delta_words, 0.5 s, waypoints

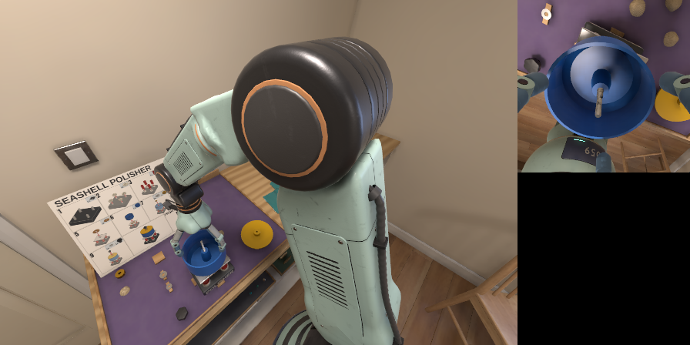R -168 525 317, 3 100 -4, 81 0 59, 117, tips 0 -66 147, 58 33 147, -58 33 147. Base. Camera 1571, 0 64 77, 100 0 0

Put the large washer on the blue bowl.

R left 17 up 23 near 2 ccw 2 close 32t500512500i483490500m518489499
